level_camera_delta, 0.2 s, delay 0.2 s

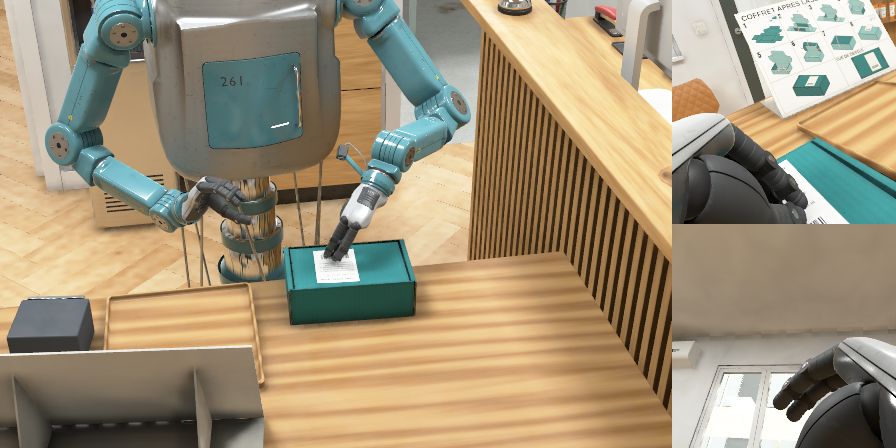R -190 955 1631, 83 10 -56, -13 -92 -36, 49, tips 15 15 125, 21 79 125, 4 79 126. L -21 1018 1579, -49 87 -12, 9 19 98, 0, tips 14 -43 124, 21 -53 126, 4 -50 125. Base. Camera 1913, -1 52 85, 100 1 0

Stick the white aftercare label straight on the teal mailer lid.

R501500499500500500501t500500500i500500500m500500500 L500495505500500500500t501496499i500502499m500500500 B500500500
